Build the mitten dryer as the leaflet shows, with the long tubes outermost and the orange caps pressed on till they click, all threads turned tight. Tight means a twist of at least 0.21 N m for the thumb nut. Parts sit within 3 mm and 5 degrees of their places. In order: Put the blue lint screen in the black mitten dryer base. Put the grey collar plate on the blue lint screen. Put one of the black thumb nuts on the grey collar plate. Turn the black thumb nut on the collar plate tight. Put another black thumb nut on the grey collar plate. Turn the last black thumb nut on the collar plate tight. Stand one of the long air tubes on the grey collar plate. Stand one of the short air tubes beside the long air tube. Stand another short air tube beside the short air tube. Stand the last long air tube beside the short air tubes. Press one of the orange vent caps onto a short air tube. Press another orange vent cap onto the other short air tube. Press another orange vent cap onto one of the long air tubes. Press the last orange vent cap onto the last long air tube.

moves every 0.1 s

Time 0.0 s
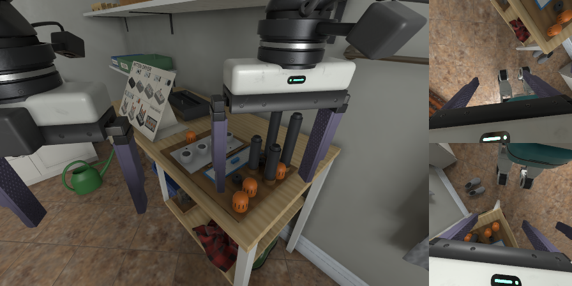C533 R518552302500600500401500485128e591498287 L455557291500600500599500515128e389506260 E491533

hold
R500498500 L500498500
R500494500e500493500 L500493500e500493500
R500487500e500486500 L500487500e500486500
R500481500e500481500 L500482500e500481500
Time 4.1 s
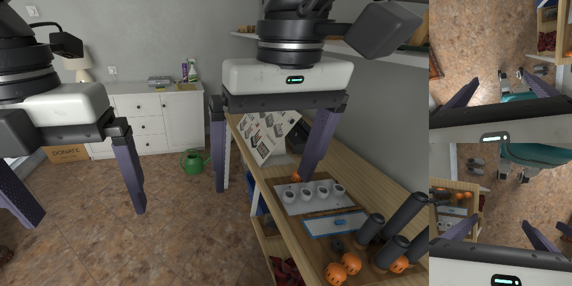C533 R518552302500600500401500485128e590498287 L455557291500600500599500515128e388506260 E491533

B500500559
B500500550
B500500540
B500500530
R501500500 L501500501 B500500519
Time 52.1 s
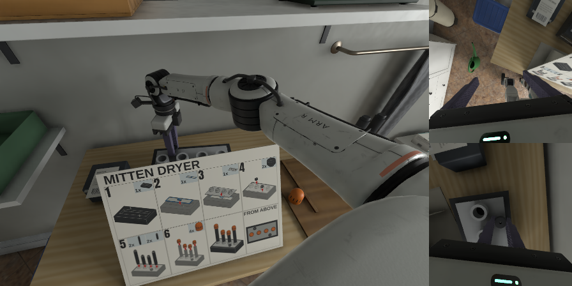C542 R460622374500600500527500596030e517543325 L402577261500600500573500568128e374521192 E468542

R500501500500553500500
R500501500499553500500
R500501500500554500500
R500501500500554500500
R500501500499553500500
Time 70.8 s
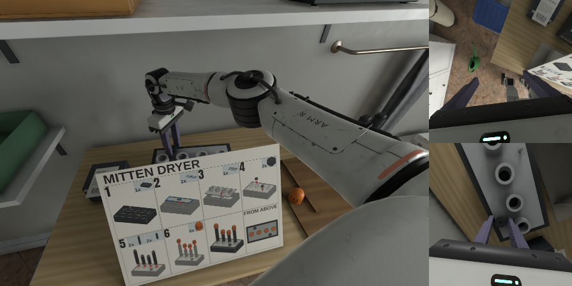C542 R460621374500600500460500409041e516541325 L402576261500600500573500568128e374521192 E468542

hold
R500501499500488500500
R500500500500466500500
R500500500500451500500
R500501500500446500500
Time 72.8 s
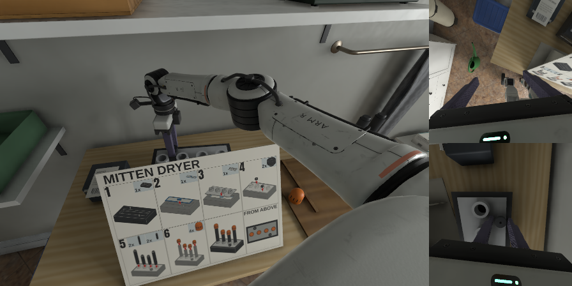C542 R460622373500600500493500600041e516543325 L402576261500600500573500568128e374521192 E468542

R500500500500446500500
R500500500500446500500
R501500500500445500500
R500500500499445500500
R500500500499446500500
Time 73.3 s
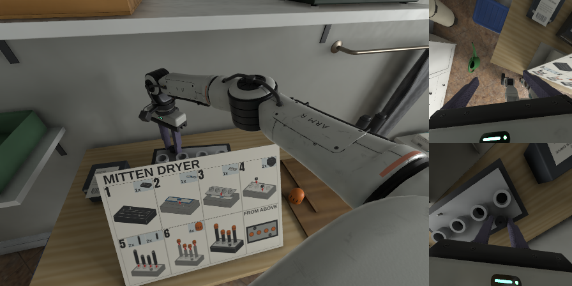C542 R460621373500600500411500546041e517543325 L402576261500600500573500568128e374521192 E468542

R499500499500446500500
R500500500500445500500
R500500501500445500500
R500501500500445500500
R500500500500458500500
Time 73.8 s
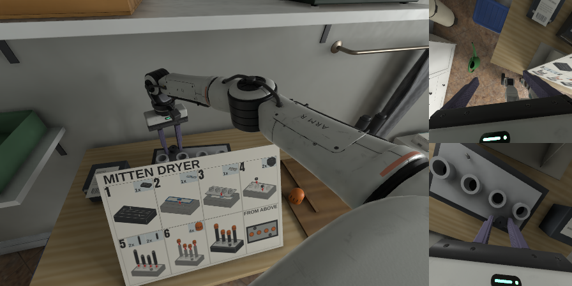C542 R460622373500600500414500449041e517544325 L402576261500600500573500568128e374521192 E468542

R500500500500480500500
hold
hold
R500500500500500500460
hold
hold
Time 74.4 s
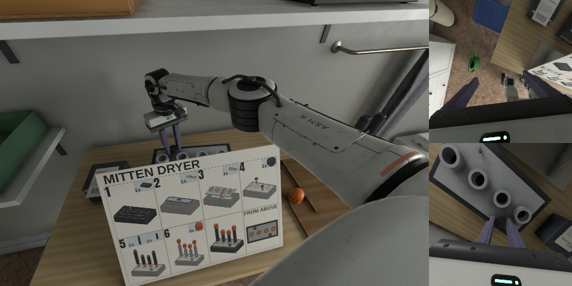C542 R460622373500600500419500441033e517544325 L402576261500600500573500568128e374521192 E468542

hold
hold
hold
R500500500500513500500
R500500500500534500500
R500500500500549500500
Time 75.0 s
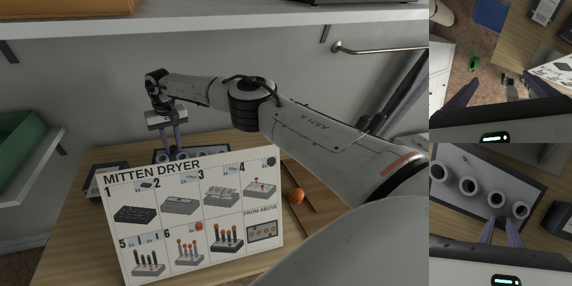C542 R460622373500600500404500471030e517544325 L402576261500600500573500568128e374521192 E468542

R500500500500554500500
R500500500500555500500
R500500500500555500500
R500500500500555500500
R500500500500554500500e500495500
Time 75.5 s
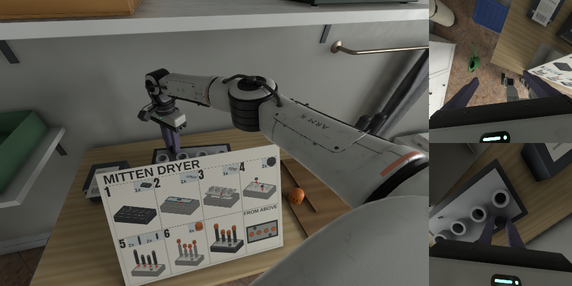C542 R460622373500600500419500559030e517544325 L402576261500600500573500568128e374521192 E468542

R500500500500554500500
R500500500500555500500
R500500500500555500500
R500499500500555500500
R499499500500555500500
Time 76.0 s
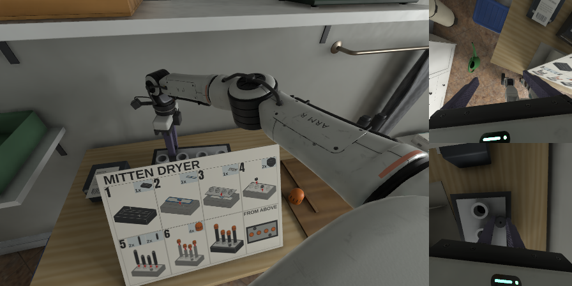C542 R460622373500600500519500598030e517543325 L402577261500600500573500568128e374521192 E468542

R499499500500554500500
R499499500500554500500
R500499500500555500500
R500499500500555500500
R500499500500555500500
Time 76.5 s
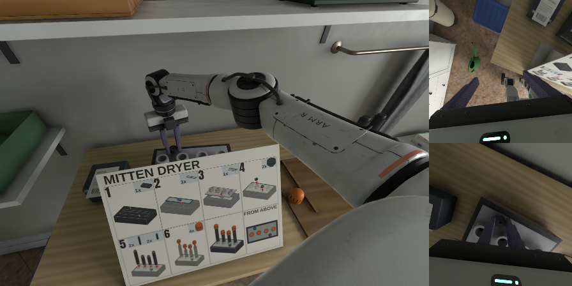C542 R460622373500600500594500535030e517542325 L402577261500600500573500568128e374521192 E468542

R500499500500555500500
R500499500500555500500
R500499500500554500500
R500499500500554500500
R500499500500555500500
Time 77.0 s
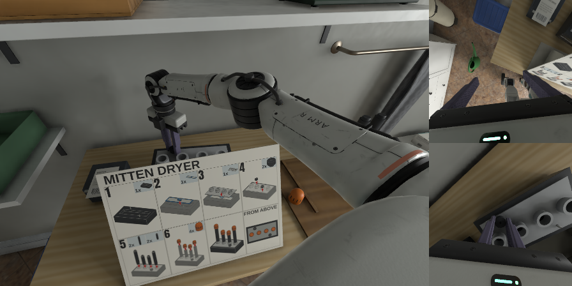C542 R460622373500600500578500438030e517542325 L402577261500600500573500568128e374521192 E468542

R500499500500555500500
R500499500500555500500
R500499500500555500500
R500499500500554500500
R500499500500554500500
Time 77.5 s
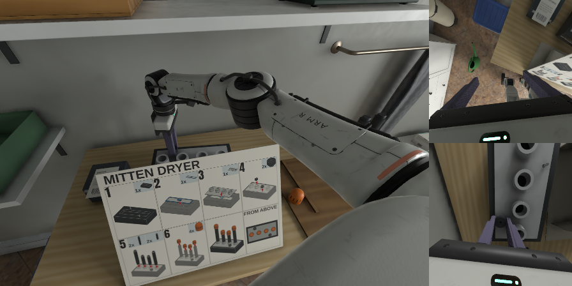C542 R460622373500600500487500401030e516542325 L402577261500600500573500568128e374521192 E468542

R500499500500543500500
R500499500500521500500
hold
hold
R500499500500500500511
hold
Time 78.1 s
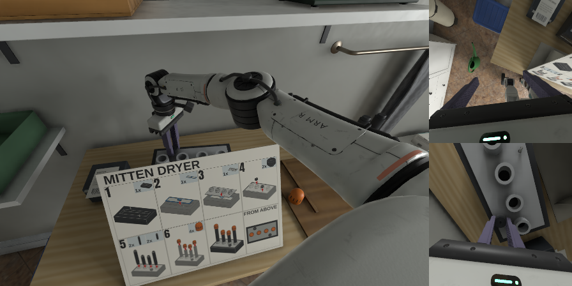C542 R460622373500600500459500409030e516542325 L402577261500600500573500568128e374521192 E468542

hold
hold
R500501499500496500500
R500501499500478500500
R500500500500458500500
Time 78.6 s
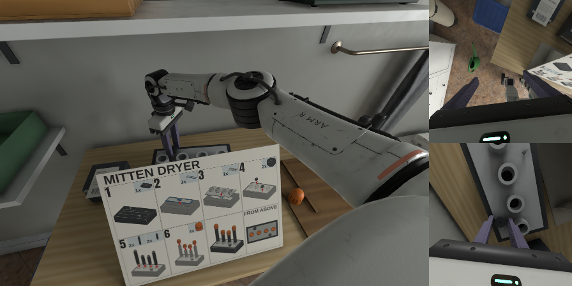C542 R460622373500600500472500404041e516542325 L402577261500600500573500568128e374521192 E468542

R500500500500448500500
R500500500500446500500
R501500500500447500500
R500500500500447500500
R500500500500446500500
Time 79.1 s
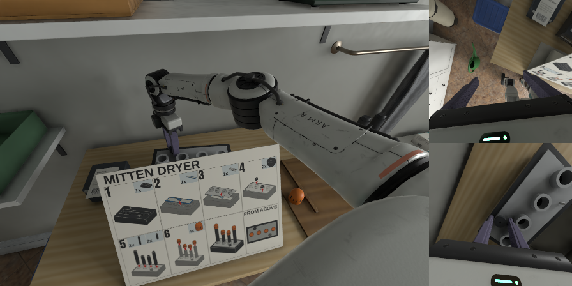C542 R460622373500600500565500424041e517542325 L402577261500600500573500568128e374521192 E468542

R500500500500446500500
R500500501500447500500
R500500501500447500500
R500500500500447500500
R500500500500446500500
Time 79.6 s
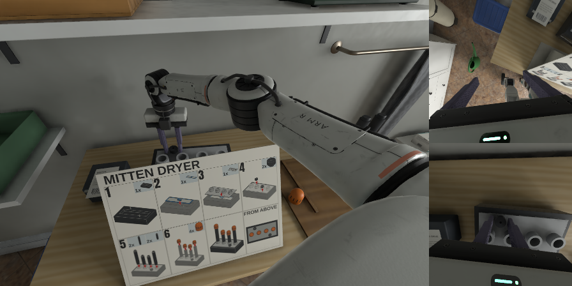C542 R460622373500600500599500515041e516543325 L402577261500600500573500568128e374521192 E468542

R500500500500446500500
R499500500500447500500
R500500500500447500500
R500500500500447500500
R500500500500446500500
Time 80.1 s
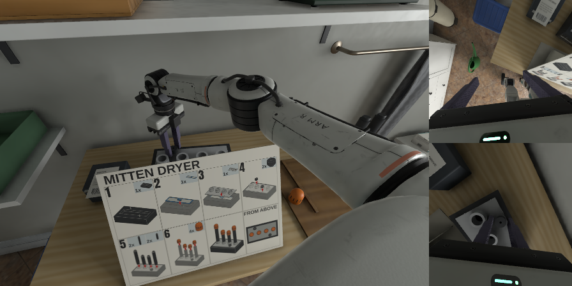C542 R460622373500600500540500591041e517544325 L402577261500600500573500568128e374521192 E468542

R500500500499446500500
R500500500499447500500
R500501500500447501500
R500500500500447501500
R500500500500447500500
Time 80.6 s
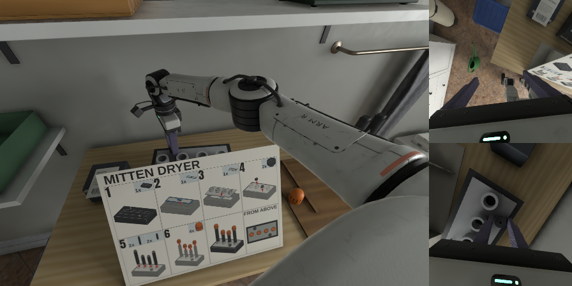C542 R460622373500600500444500583041e517544325 L402577261500600500573500568128e374521192 E468542

R500500500500446500500
R500500500500446500500
R500500500500447500500
R500500500500451500500
R500500500500469500500
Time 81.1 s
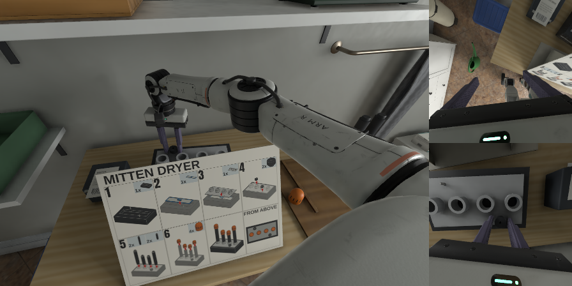C542 R460622373500600500400500499041e517544325 L402577261500600500573500568128e374521192 E468542

R500500500500489500500
hold
R500500500500500500460
hold
hold
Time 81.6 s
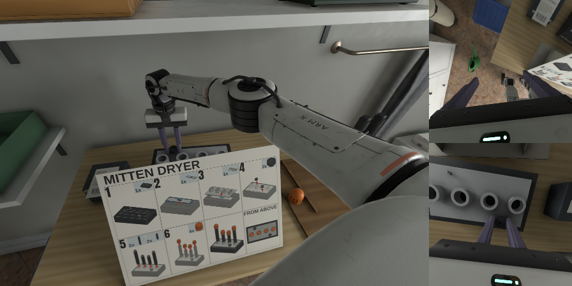C542 R460622373500600500401500489030e517545325 L402577261500600500573500568128e374521192 E468542

hold
R500500500500504500500
R500500500500523500500
R500500500500543500500
R500500500500552500500
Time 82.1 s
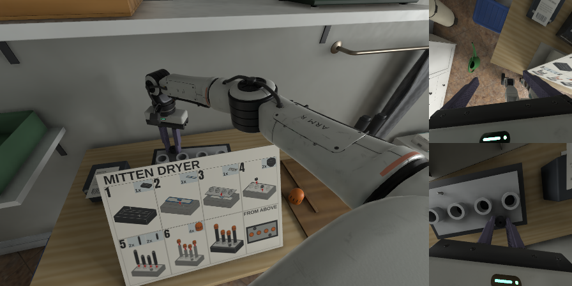C542 R460622373500600500405500532030e517544325 L402577261500600500573500568128e374521192 E468542

R500500500500553500500e498495501
R500500500500554500500
R500499500500554500500
R500499500500554499500
R500499500500554499500
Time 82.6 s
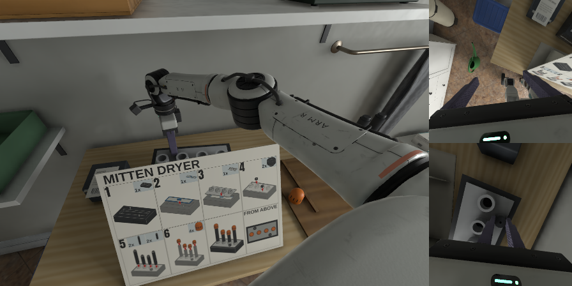C542 R460622373500600500477500597030e517543325 L402576261500600500573500568128e374521192 E468542

R500499500500554500500
R500499500500554500500
R500499500500554500500
R500499500500553500500
R500499500500546500500
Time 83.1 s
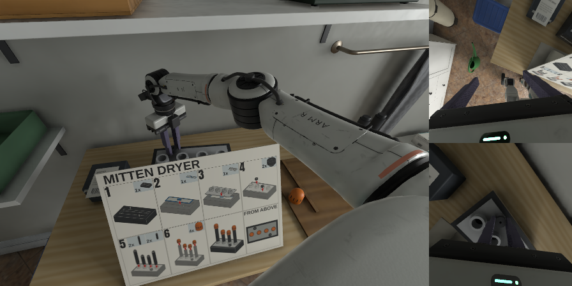C542 R460622373500600500569500573030e517542325 L402576261500600500573500568128e374521192 E468542

R500499500500538500500
R500499500500530500500
R500499500500523500500
R500499500500514500500
hold
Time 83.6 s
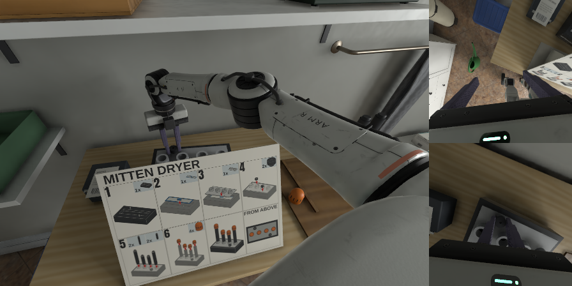C542 R460622373500600500592500540030e517542325 L402576261500600500573500568128e374521192 E468542

hold
R500499500500502500514
hold
hold
hold
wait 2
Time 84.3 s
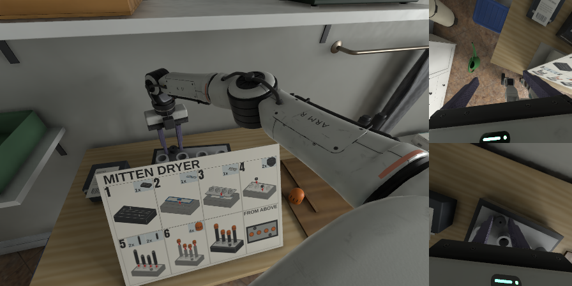C542 R460621374500600500592500538044e517542325 L402576261500600500573500568128e374521192 E468542

R500499499
R500491499
R503482500
R515480500500500499497
R529484500
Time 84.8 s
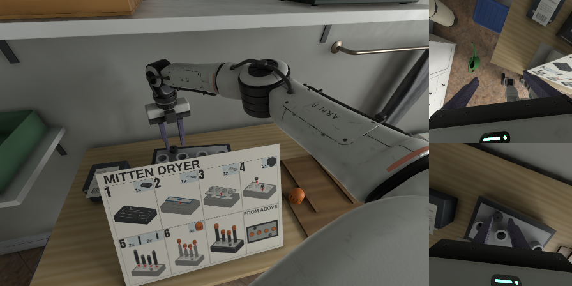C542 R465615373501600501592499538043e522538328 L402577261500600500573500568128e374521192 E468542

R543490501500501498500
R551494500500502498500
R554496499500502498500
R554497500500502497500
R554498500500502497500
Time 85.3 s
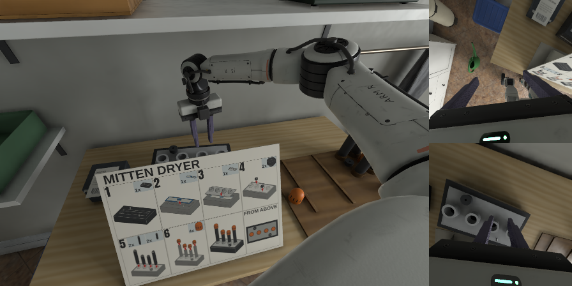C542 R492612373505600502593495535041e550531334 L402576261500600500573500568128e374521192 E468542

R554498500500502497500
R554499500500502497500
R554500500500502497500
R554501499
R554502499500501497500e539497488
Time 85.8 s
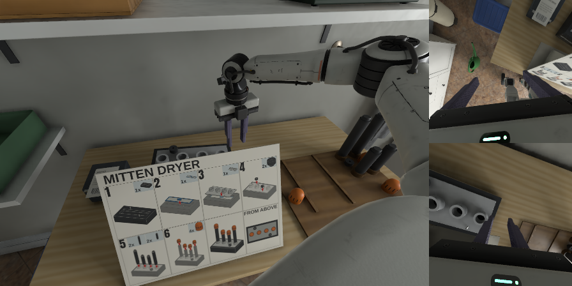C542 R522612373508600503594491532041e575530330 L402576261500600500573500568128e374521192 E468542

R553504499501502497500
R552504500501502497500
R553506499500502497500
R554507499500502497500
R554508498501502497500
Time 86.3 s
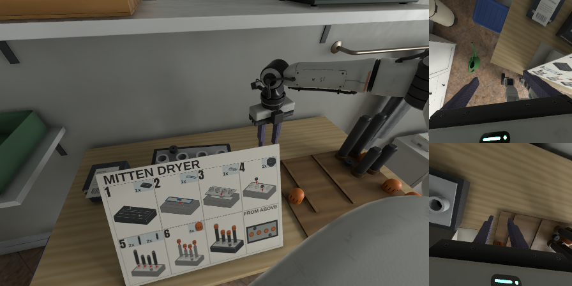C542 R551615373513599504595486528041e594532321 L402577261500600500573500568128e374521192 E468542

R553507497501502497500
R553507497502502497500
R553507497502502497500
R553507496502502497500
R553507496502502497500
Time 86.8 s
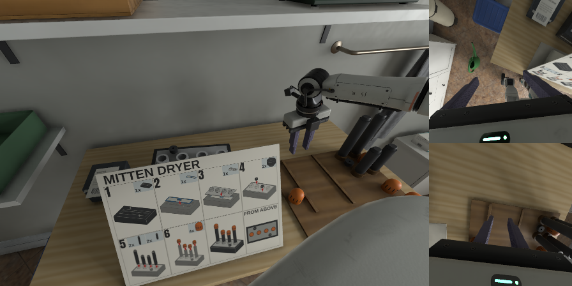C542 R580619371518598507595481524041e610537308 L402577261500600500573500568128e374521192 E468542

R553507495502502497500
R552507495503502497500
R551506495503503496500
R548505495503503496500
R538504496502502497500
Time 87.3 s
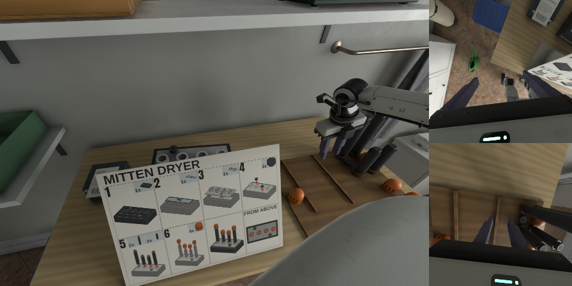C542 R607622368524596511595474519041e620541294 L402577261500600500573500568128e374521192 E468542

R526503497502501498500e506508486
R515502498e504506492
R508501499
hold
hold
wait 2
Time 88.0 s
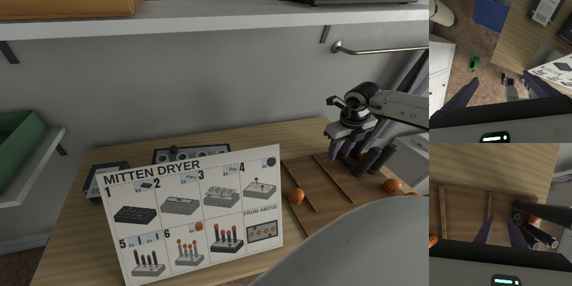C542 R613623367525596512594473518041e622543290 L402577261500600500573500568128e374521192 E468542

hold
R500501500
hold
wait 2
R507503501500503500500
R515506503500505500500
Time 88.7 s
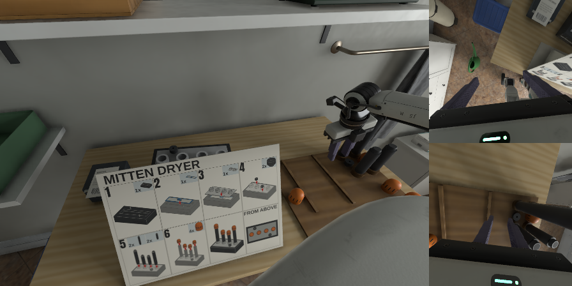C542 R613623367526596512595473518041e622543290 L402577261500600500573500568128e374521192 E468542

R521508504500506500500
R523508505500506500500
R524509505501506500500
R523509505501506500500
R521511504500506499500
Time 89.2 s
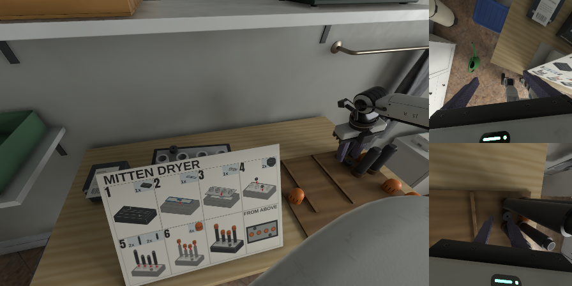C542 R626628369527596509596473505041e621542293 L402577261500600500573500568128e374521192 E468542

R518512504500505499500
R512514503
R508515502
R505514501
R503511500
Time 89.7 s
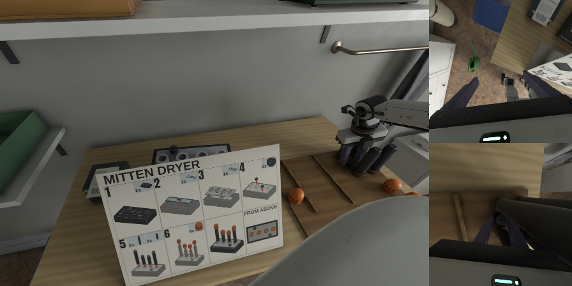C542 R633636371528596507596472501041e618541297 L402577261500600500573500568128e374521192 E468542

R501506501
hold
hold
R501500499500500500460
hold
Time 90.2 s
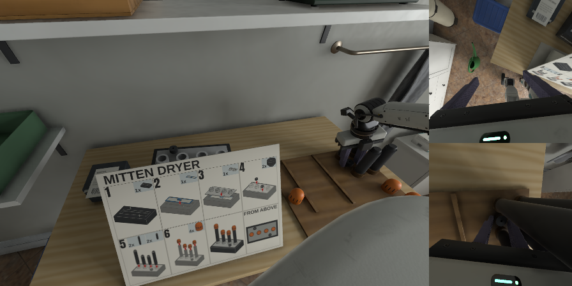C542 R633637371528596507596472501041e618541298 L402577261500600500573500568128e374521192 E468542

R500500500
hold
hold
hold
R499499500
R497492499
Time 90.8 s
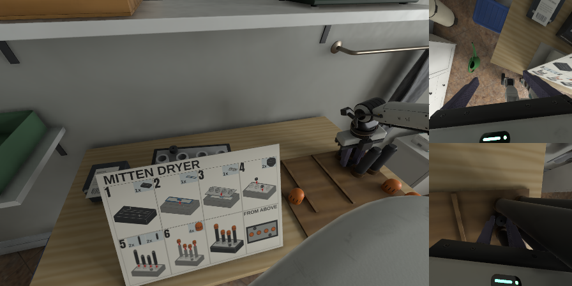C542 R633637371528596507596472501033e618541298 L402577261500600500573500568128e374521192 E468542

R494484499
R489480498500498500500
R484480496500497500500
R476483495500494500500
R470486494499492500500
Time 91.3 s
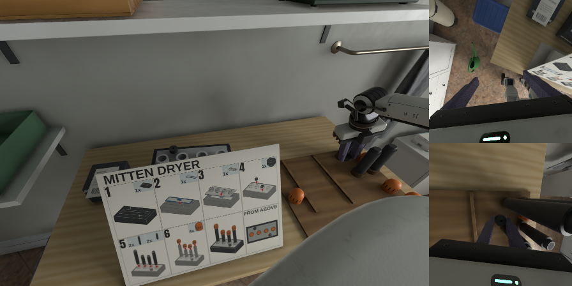C542 R624627369527596510596472508033e621542292 L402577261500600500573500568128e374521192 E468542

R466488494499492500500
R465489494500494501500
R460491495500499501500
R455493496499503500500
R450494496499506500500
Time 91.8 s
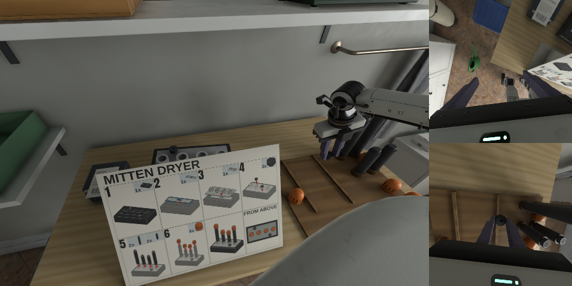C542 R605622367527596511595472512033e620541294 L402577261500600500573500568128e374521192 E468542

R448494496500507500500
R448495495500506501500
R448495494499504501500
R448495493
R447495493500501500500e476493525
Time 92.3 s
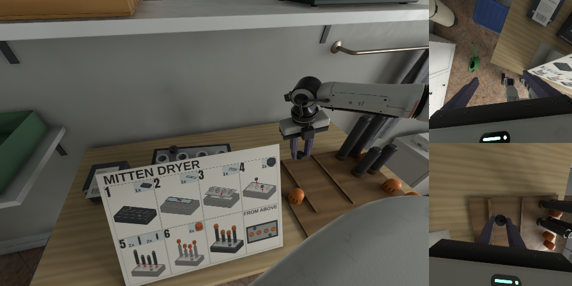C542 R576619364527596508596472504033e611538307 L402577261500600500573500568128e374521192 E468542

R448495493500501500500e473492526
R448495493e471492526
R448495492e470493524
R448495492e466494524
R448495492e464493522
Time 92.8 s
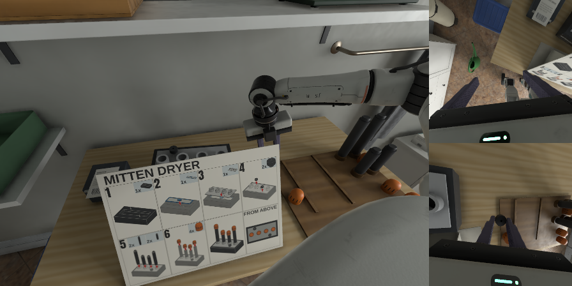C542 R545616359528596508596472503033e594535322 L402577261500600500573500568128e374521192 E468542

R448495492
R448494492
R448494491500501501500
R448495491
R449496491
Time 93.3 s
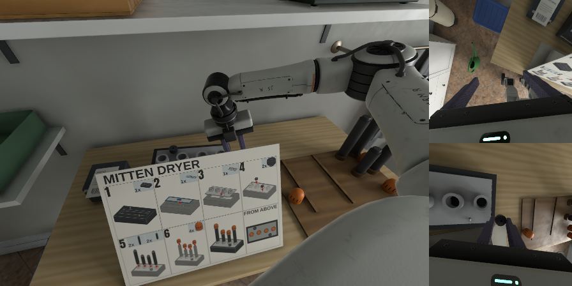C542 R516613355528596508596472502033e571532331 L402576261500600500573500568128e374521192 E468542

R450495491
R454496492
R467502494500501500500
R481509496
R491509499500500501500
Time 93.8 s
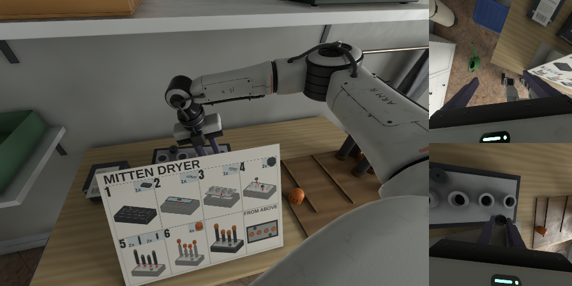C542 R498614351528596507596472501033e552533334 L402576261500600500573500568128e374521192 E468542

R497506500
R500503500
hold
hold
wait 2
R500503499e498498500
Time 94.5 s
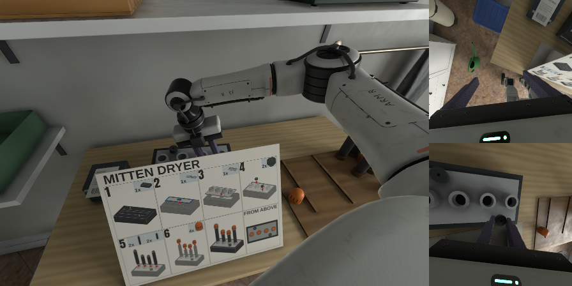C542 R498615351527596507596472501033e552534334 L402576261500600500573500568128e374521192 E468542

R500505499
R500506499
R500507500
R500508500
R500507500
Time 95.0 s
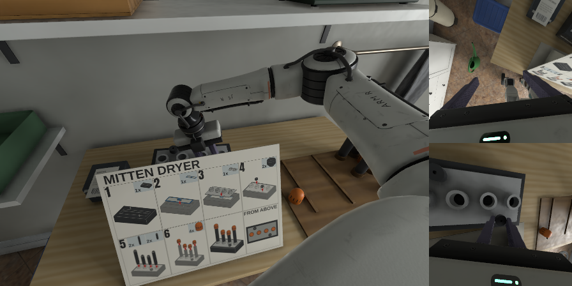C542 R498619351527596507596472501033e551535334 L402577261500600500573500568128e374521192 E468542

R500505500
hold
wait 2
R500502500500500500510
R500502500500500500509
hold
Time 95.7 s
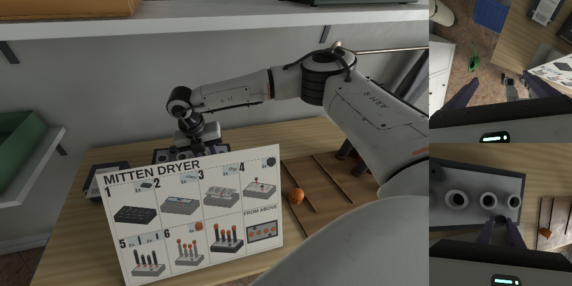C542 R498620351528596507596472501043e551535334 L402577261500600500573500568128e374521192 E468542

hold
R500500500500501502500
R500500500499502504500
R500501500498504507500
R500502500497506510500
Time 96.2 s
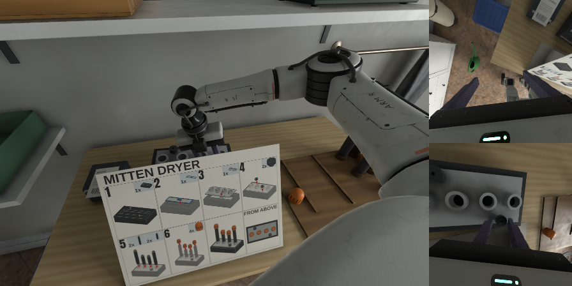C542 R498620351522597505598478499042e555536334 L402577261500600500573500568128e374521192 E468542

R500503501497507512500
R499503501498507513500
R499501501498506512500
R500501500499505508500
R500501500499492505500
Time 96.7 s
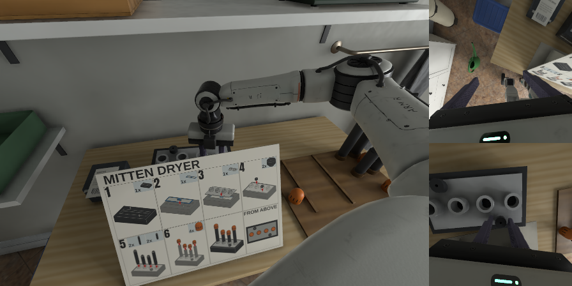C542 R498621351502600500599498487042e567538333 L402577261500600500573500568128e374521192 E468542

R499501500499470502500
R499500500500455501500
R500500500500451500500e499499501
R501500500500451500500
R500500500500451500500
